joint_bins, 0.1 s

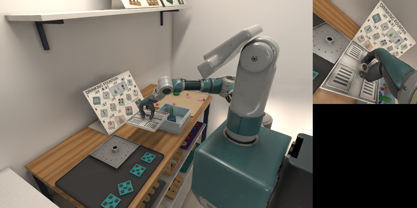R joints 88 58 -83 109 66 -67 42, 573 -175 1032, 0 0 -100, 98 22 0, 24, tips 15 28 124, 24 67 125, 7 68 125, -10 43 56, -22 41 51. Torso joints 704. Base. Camera -43 392 1565, 61 -63 -48, -73 -68 -3

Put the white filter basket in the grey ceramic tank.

128 137 129 125 135 131 116 26 128 128 128 128 128 128 128 128 128 128 128 128 128 128 128 129 128 128 128
